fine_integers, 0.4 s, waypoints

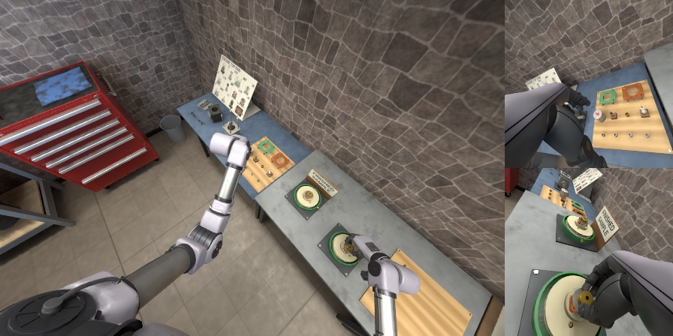R 423 -363 76, -2 0 -100, 89 45 -2, 18, tips 14 30 124, 22 63 125, 5 63 124, -12 42 57, -28 39 52. L 605 223 242, 0 0 -100, -100 0 0, 96, tips 15 12 123, 26 -105 124, 5 -106 125, -16 -106 122, -40 -102 103. Base. Camera 221 23 897, 45 17 -88, 36 -93 0
42276,-36272,7572,-16359,-26619,195,1824,1408,3012,12380,2191,6329,12510,500,6343,12433,-1166,4180,5657,-2754,3927,5194,60505,22273,24249,22199,-22203,10,9600,1503,1197,12309,2592,-10542,12444,500,-10618,12530,-1612,-10633,12168,-3972,-10202,10319,0,0,0

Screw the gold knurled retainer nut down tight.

42427,-36217,7586,-27265,-15598,118,338,1708,4512,11980,2092,5535,12304,500,5743,12233,-1163,4247,5585,-2754,4027,5094,60524,22290,24266,22215,-22214,-1,9600,1500,1197,12309,2592,-10542,12444,500,-10618,12530,-1612,-10633,12168,-3972,-10202,10319,-10,-15,-1
